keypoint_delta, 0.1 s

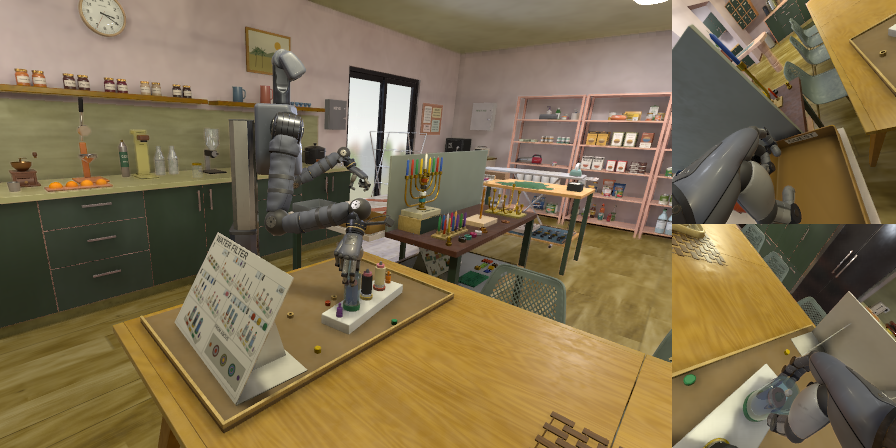R 66 455 1020, 1 100 1, -34 1 -94, 44, tips 15 17 124, 24 76 125, 5 76 125, -10 40 60, -21 40 54. L 137 343 1908, 0 100 0, -92 0 38, 28, tips 16 -17 107, 16 -77 108, 6 -44 74, -10 -41 66, -21 -39 59. Base. Camera 1361, 1 27 96, 100 -3 0

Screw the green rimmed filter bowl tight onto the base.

R501499500499501483497500516t504537488i498481495m500480493r500501498l500501499 L500500500504499498495499502t500500500i500501500m500500500r500500499l500500500 B500500500
